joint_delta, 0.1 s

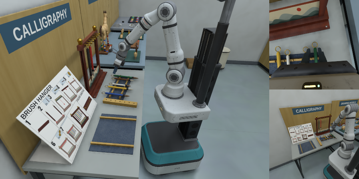R joints 31 11 128 12 21 -22, 462 -226 62, 33 -12 -94, -34 -94 0, 26. Torso joints 328. Base. Camera 507 957 687, -14 -82 -56, -99 16 2

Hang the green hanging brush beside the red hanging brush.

R502505494484515512500 B500500500
